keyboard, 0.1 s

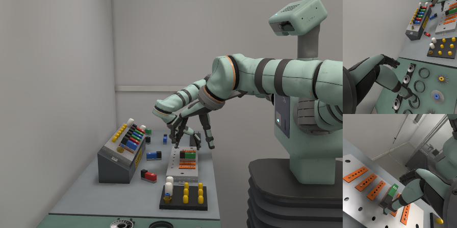R 66 456 1361, 1 98 18, 100 0 -7, 81, tips 13 -8 104, 17 86 105, 4 86 106. L 53 251 786, 0 100 0, 84 0 -55, 81, tips 13 10 103, 18 -89 104, 3 -90 105. Base. Camera 549, 0 22 97, 100 0 0

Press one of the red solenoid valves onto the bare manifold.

R> r4 k3
